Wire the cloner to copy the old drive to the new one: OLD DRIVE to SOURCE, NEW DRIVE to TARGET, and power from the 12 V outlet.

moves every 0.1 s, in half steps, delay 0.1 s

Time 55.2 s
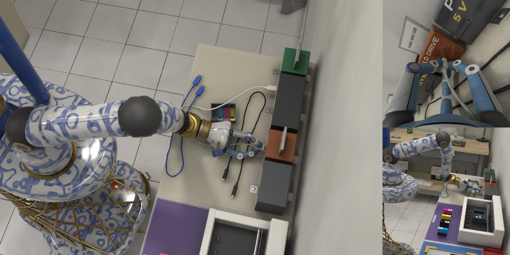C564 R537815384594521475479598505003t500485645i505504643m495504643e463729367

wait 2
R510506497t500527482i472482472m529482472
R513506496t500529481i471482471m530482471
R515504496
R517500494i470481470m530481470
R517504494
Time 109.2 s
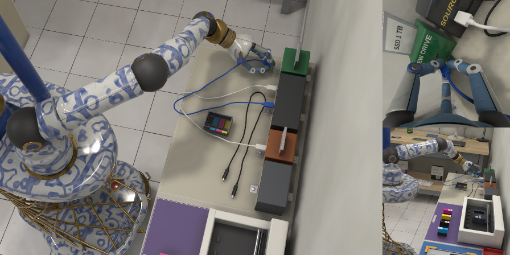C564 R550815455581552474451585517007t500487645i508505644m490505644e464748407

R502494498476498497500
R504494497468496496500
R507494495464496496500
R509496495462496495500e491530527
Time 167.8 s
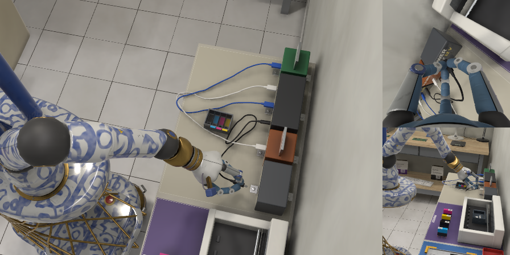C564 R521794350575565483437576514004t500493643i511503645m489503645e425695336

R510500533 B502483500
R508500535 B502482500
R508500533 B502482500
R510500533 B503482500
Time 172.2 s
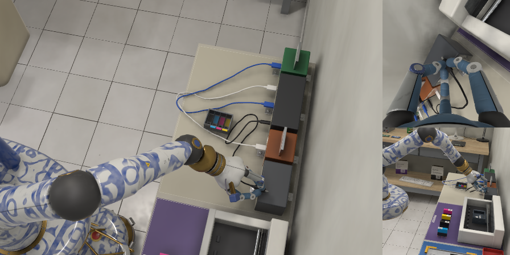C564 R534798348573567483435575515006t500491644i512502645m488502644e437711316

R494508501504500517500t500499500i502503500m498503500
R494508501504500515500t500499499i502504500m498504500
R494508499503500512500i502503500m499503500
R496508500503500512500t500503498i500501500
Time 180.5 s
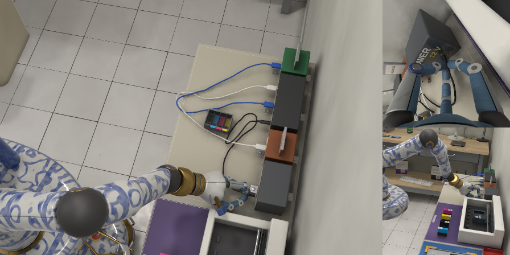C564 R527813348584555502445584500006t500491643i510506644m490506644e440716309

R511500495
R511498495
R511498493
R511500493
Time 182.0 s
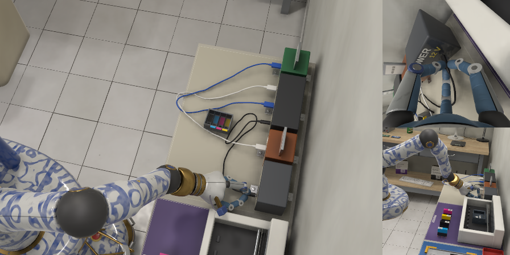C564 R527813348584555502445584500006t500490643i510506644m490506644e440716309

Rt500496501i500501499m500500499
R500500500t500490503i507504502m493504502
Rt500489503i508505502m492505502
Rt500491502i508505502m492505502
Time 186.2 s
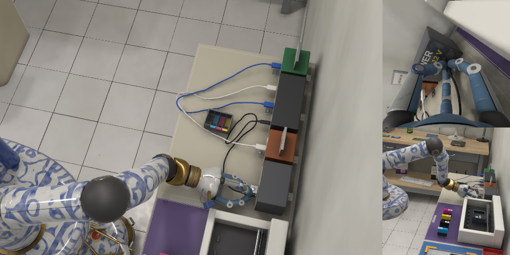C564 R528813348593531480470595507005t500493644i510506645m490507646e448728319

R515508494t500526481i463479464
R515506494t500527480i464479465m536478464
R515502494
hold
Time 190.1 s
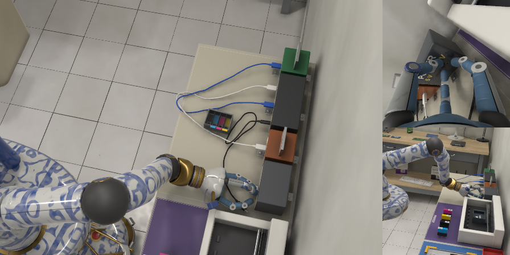C564 R531812347593531480470595507022t500483645i517510646m482507646e448728318

R496500503t500494502
R496502501
hold
Rt500499501
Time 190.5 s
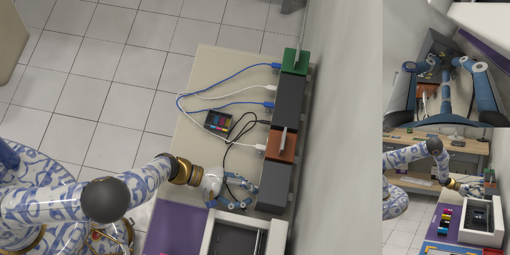C564 R530812348593531480470595507028t500477647i518511646m482510646e448728319

Rt500501500
hold
Rt500502499
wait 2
R496500501t500501500
R492498501500502500500
R488496503501510504500
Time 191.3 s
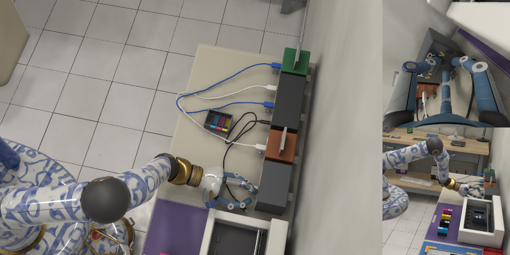C564 R530812348593531480470595507027t500478646i518511646m482510646e448728319

R483494504505518509500
R481492506508526513500
R479492504508530515500
R479492504508532517500
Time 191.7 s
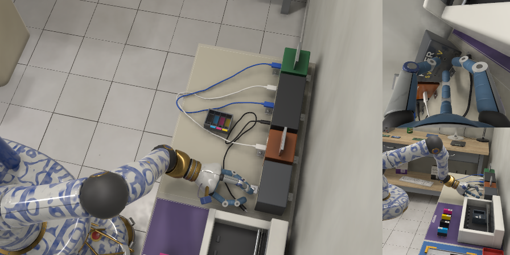C564 R526811348588537470466593514026t500479647i518511646m482510646e447726321

R479492504510532517500
R481490504510532517500e501500510
R481490504510532517500e501502506
R482490502508532517500e503504510
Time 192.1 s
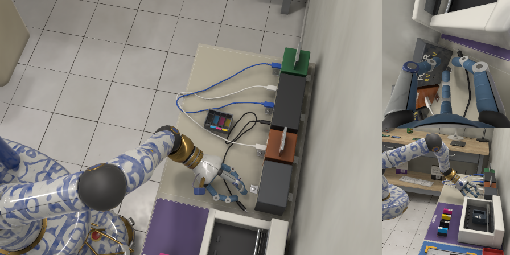C564 R521810349575549455460587529026t500479647i518511646m482510646e447725325

R482492502508532515500e503506512
R482492502508530515500e503508510
R484494502508526513500
R490494501505516509500
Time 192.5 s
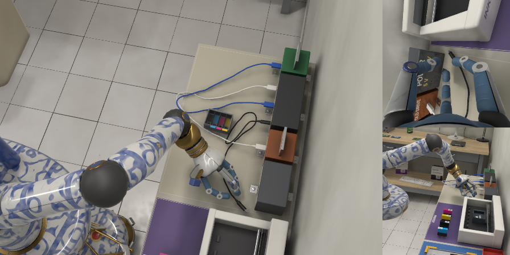C564 R517809349557561444458580544026t500479647i518511646m482510646e447726327

R494496499501508504500
hold
hold
hold
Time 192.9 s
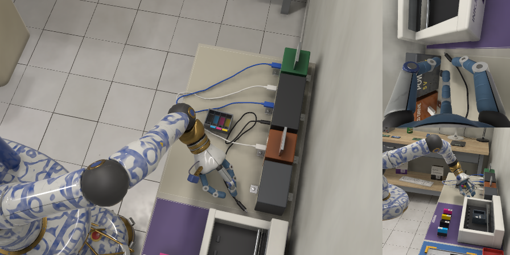C564 R515808349550564441458577549026t500479647i518511646m482510646e447726327

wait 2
R506504497
R513510492
R522518485
R529526479
R529532479
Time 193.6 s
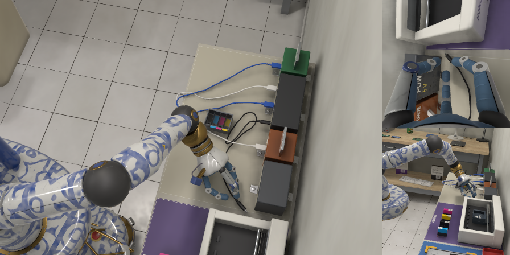C564 R518810347550564441458577549026t500479647i518511646m482510646e448728327

R526532481
R520530484
R514526488
R507518491
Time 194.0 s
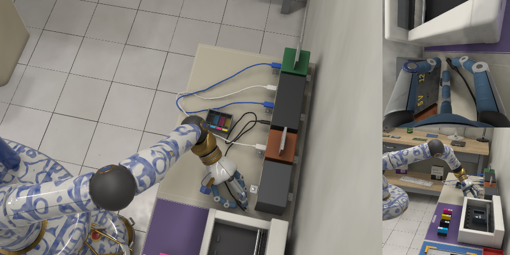C564 R523817343549564441458577549026t500479647i518511646m482510646e451733327

R504510497t500503500i498499500m502499500
R502508500t500508500i494496500m507496500
R500508500t500505500i497498500m503499500
Rt500504498i494498498m506498498
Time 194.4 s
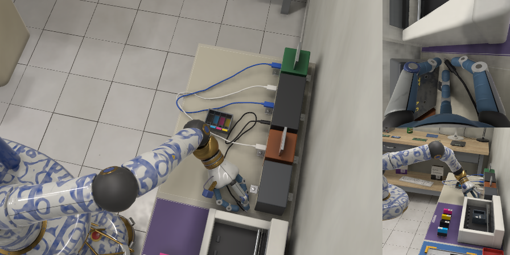C564 R524819342550564441459577549021t500482647i517509646m484508646e451735327

R500504498t500508496i489495495m511496495
R500504500t500512494i485493492m515493492
R500504500t500510496e503508492
Rt500505498i488496494m512496494e503506492
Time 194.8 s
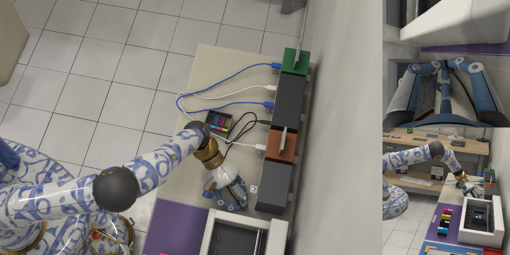C564 R524820342550564441458577549006t500491643i512504644m489503644e451736327

Rt500503499
Ri488497494
hold
hold
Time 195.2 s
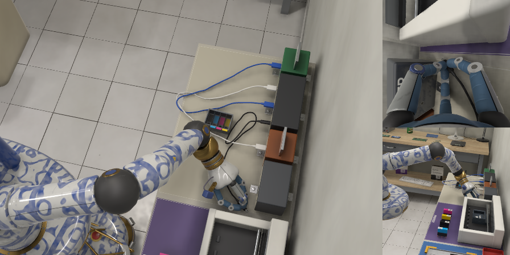C564 R524821342550564441458577549004t500493643i512503644m490502644e452736326

hold
R500498500
R500496500
R500494500m512497494
R498490500502496500500
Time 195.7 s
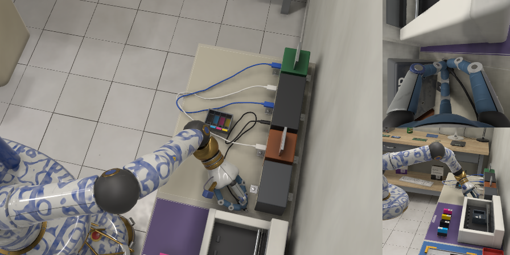C564 R524820342550564441458577549004t500493643i511503644m490503644e452736326

R496484501502490500500
R496480503500478500500
R495480505500468502500
R495482505502462502500i487498494
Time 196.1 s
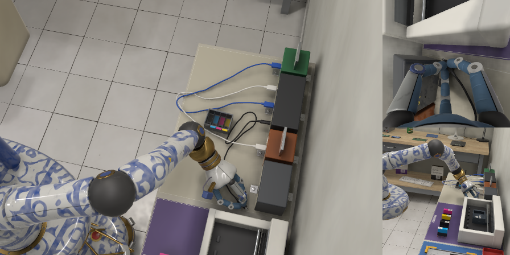C564 R524817343556564447453577544004t500493643i511503644m490503644e450732324

R497482508502462502500m513498494
R499484512502460502500
R499484512502460500500i488497494e479472459
R501486510502460500500
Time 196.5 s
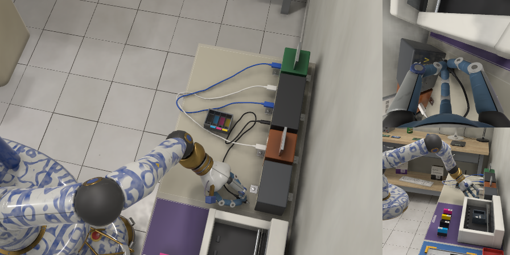C564 R524814346568565465442576529004t500493643i511504644m490503644e446724317

R505488511502462502500
R509492509502470502500i487497494m513497493
R509496505500478500500
R508498501500488500500
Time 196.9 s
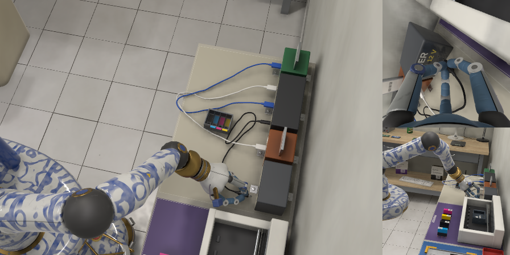C564 R525811348573566483436576515004t500493643i511504644m490503644e442719310

hold
R502500500
hold
hold
hold
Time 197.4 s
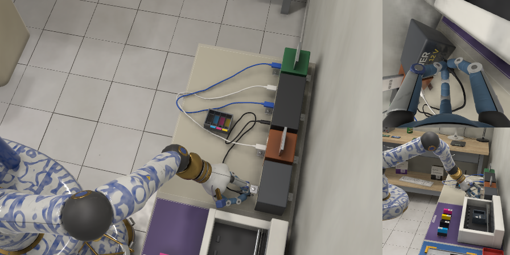C564 R526811348574566485436576513004t500493643i511504644m490503644e442719308

hold
R504498499500498498500m513498493
R506498497
R508498497500498498500t500502499
R508498499
R508500501
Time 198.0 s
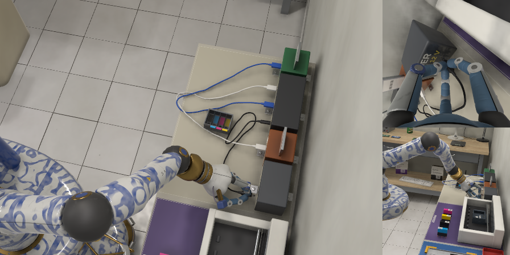C564 R527811348575565486436576512004t500493643i511504644m490503644e442719308

R506502501
R506504501
Rt500502498
R506502499
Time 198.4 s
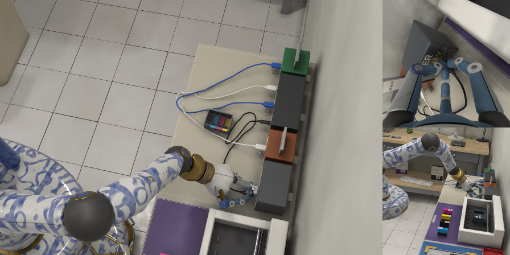C564 R529811348575565486437576512003t500494643i511504644m490503644e442720308

R508500497
R508500497t500502499
R508500497i489495494m511496494
R508502497
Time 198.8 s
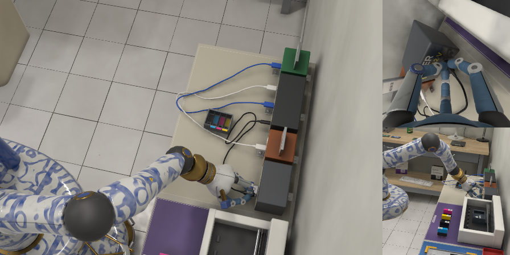C564 R529811348575565486436576512003t500494642i511505644m490503644e443720308

hold
hold
hold
hold
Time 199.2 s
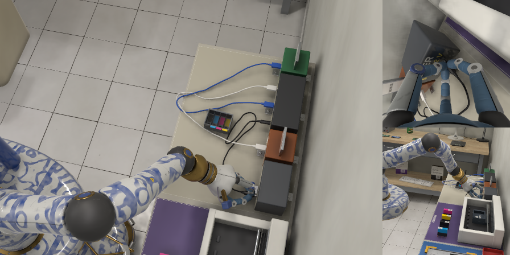C564 R530812348575565486436576512002t500494642i510505644m490503644e443721308

hold
hold
hold
Rt500499501i494497497m507499497
Rt500493504i500501501m500502501
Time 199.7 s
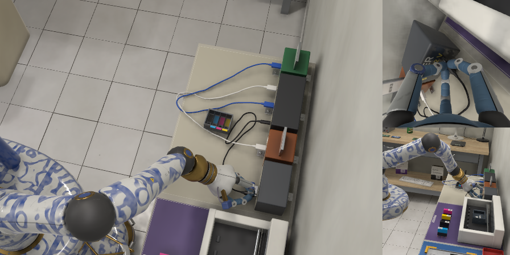C564 R530812348575565486436576512002t500494642i510505644m490503644e443721308

hold
Rt500497501i498499499m503500499
Rt500505497i492496495m509496495
Rt500508495i489494493m512495493
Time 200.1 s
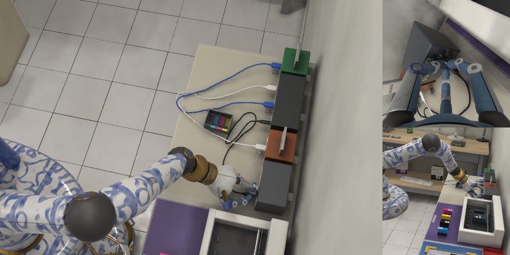C564 R531812348575565486437576512007t500488645i510506645m490505645e443721308

Rt500506497
Rm511497494
Rt500499501i493497497m507499497
Rt500494503i500501500m500503500
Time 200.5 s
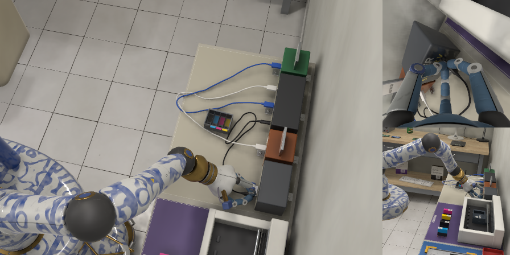C564 R530812348575565486437576512003t500494642i510505644m490502644e443721308

hold
Rt500498501i498500499m503501499
Rt500505498i492496496m509497496
Rt500508496i489494494m511494494
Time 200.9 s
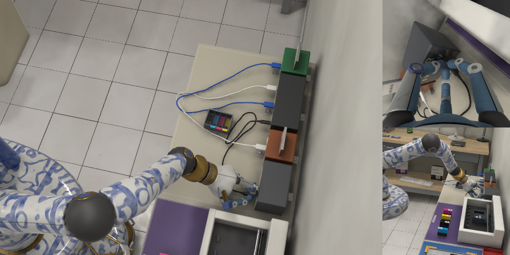C564 R531812348575565486437576512007t500489645i510505644m490505644e443721308

Rt500507497m510495495
Rt500498503i503502504m496503504
Rt500496502i503503503m496503503
Rt500499501i501501501m499501501
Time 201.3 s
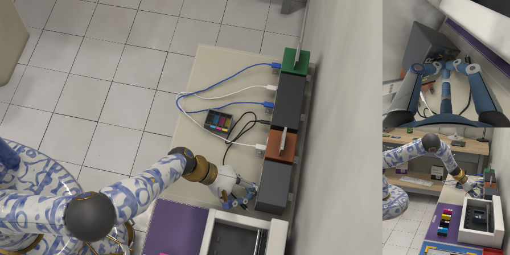C564 R531812348575565486437576512000t500491644i507503644m494503643e443721308

R498498502t500499500i500501500m499500500
R496498501500502500500t500495500i504502500m496502500
R490498503498508498500t500491501i509505501m491505501
R483498504498516498500t500490501i509505501m491506501
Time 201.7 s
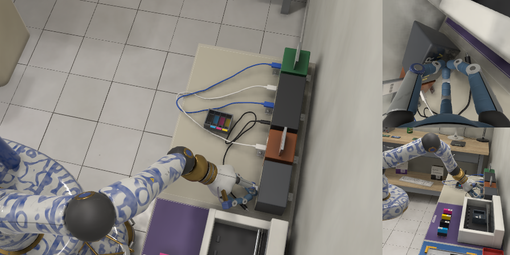C564 R530812348575565486437576513006t500488646i509505645m491505645e443721309

R479496506500526500500t500494501i507504501m493504501e509506525
R477496505500534500500e510508531
R477496505500536500500e512512538
R479494506498538500500e511512542
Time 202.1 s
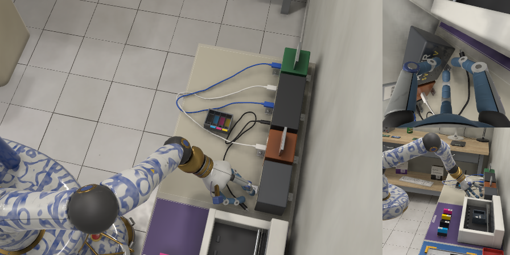C564 R526811348572564473440577523025t500479647i518510646m482510646e444721313

R477494505498538500500e511514542
R477496503498538500500
R479496504498536500500
R482494502498532498500
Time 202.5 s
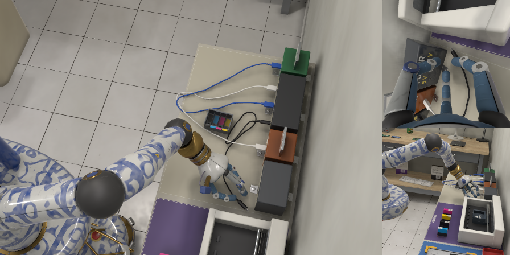C564 R521810349562564455448577538026t500479647i518511646m482510646e446724321

R486496502500524498500
R490498499500514500500
hold
R500498500500502500500
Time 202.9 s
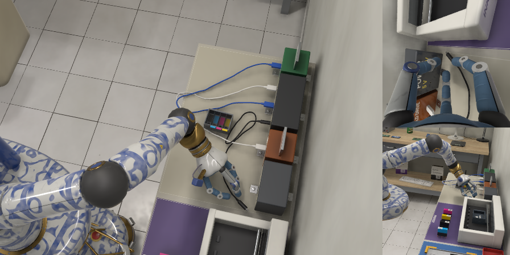C564 R518810349554564445456577546026t500479647i518511646m482510646e447726326

hold
hold
hold
R504504497
R511508493
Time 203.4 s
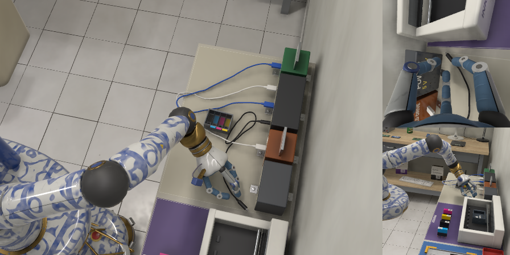C564 R518810349553564444456577546026t500479647i518511646m482510646e447726327

R518516488500502502500
R522522485500504502500
R522526483
R522528485500502500500
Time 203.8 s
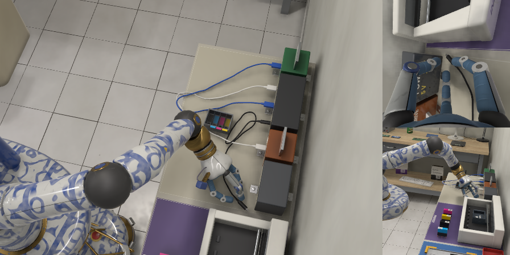C564 R521813346552564443456577547026t500479647i518511646m482510646e449729327

R516526488e511526495
R511522491
R505516493
R502508496t500503500i498499500m502499500
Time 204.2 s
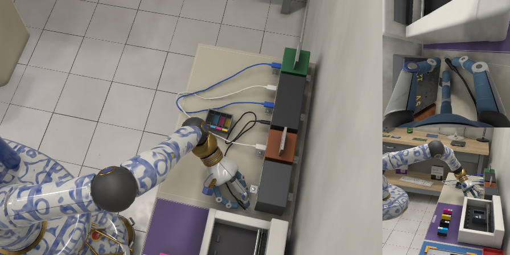C564 R524818344551564443457577547026t500479647i518511646m482510646e451734326

R500506498t500506500i493496500m507496500
R500506500i491495500m509496501
R500506500t500506500i496498500m504499501
R500504500t500506500i495498500m504499500
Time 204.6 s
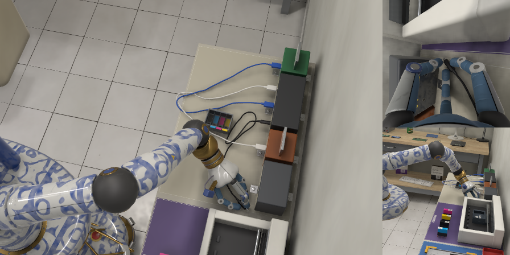C564 R525820343551564443457577548015t500484647i514507647m486507646e451735326

R500504498t500503499i496499498m503500498
Rt500505496i491496495m509497495
R500504500t500508495i486494492m514495492
Rt500508495i486494492m514495492
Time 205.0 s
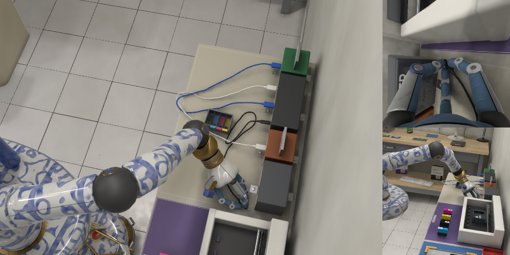C564 R525820343551564443457577548008t500489646i512504646m488504646e451735326

Rt500505497i486495492
hold
hold
R500498500
